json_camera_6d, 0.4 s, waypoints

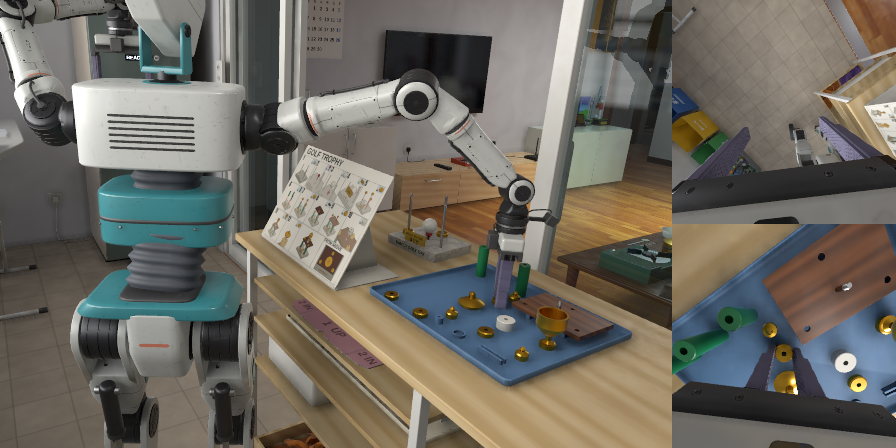R 375 171 1277, -5 95 31, -17 30 -94, 33. L -604 -366 1598, -5 95 32, 100 3 5, 128. Base. Camera 567, 5 -95 -32
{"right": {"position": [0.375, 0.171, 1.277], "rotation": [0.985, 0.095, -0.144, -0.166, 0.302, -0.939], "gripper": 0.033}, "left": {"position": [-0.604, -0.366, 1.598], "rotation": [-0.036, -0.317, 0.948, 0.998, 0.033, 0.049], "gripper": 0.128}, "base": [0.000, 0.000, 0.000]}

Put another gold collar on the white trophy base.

{"right": {"position": [0.372, 0.118, 1.289], "rotation": [0.985, 0.095, -0.144, -0.167, 0.301, -0.939], "gripper": 0.023}, "left": {"position": [-0.604, -0.366, 1.598], "rotation": [-0.036, -0.317, 0.948, 0.998, 0.033, 0.049], "gripper": 0.128}, "base": [0.000, 0.000, 0.000]}
